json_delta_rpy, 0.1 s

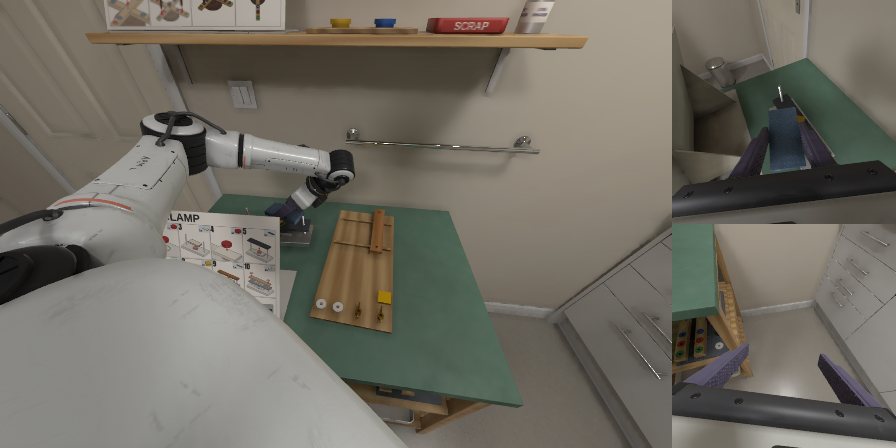R 395 -357 790, 70 12 -71, 17 -99 0, 128. L 422 529 956, -21 68 -70, 96 29 0, 55. Base. Head 42 42. Camera 132 56 1378, 55 50 -67, 67 -74 0

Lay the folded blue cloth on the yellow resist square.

{"left": {"position": {"x": 2.2, "y": 17.1, "z": -4.1}, "rotation": {"roll": 0.2, "pitch": -0.1, "yaw": 3.7}, "grip": 0.36}}
